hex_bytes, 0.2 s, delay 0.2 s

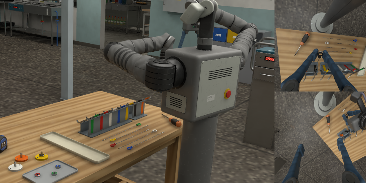R 309 346 2047, 0 100 0, -91 0 -41, 124. L 170 528 1887, 1 98 -20, -66 -14 -74, 16. Camera 733, 2 28 96, 100 -6 0

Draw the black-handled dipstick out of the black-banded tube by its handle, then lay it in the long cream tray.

80080080080080080000086887F64684F7FA7F1E97
